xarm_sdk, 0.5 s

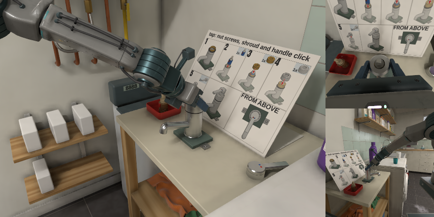R 671 -83 899, 73 -10 -67, -14 -99 0, 58. Base. Camera 97 -405 1235, 70 54 -47, 61 -80 -1
arm.set_servo_cartesian([670.8, -82.6, 899.3, -179.6, -47.7, -8.4])
arm.set_gripper_position(452)
base.move(0.0, 0.0, 0.0)

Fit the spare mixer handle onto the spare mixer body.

arm.set_servo_cartesian([671.1, -81.4, 912.3, -179.6, -47.6, -8.4])
arm.set_gripper_position(588)
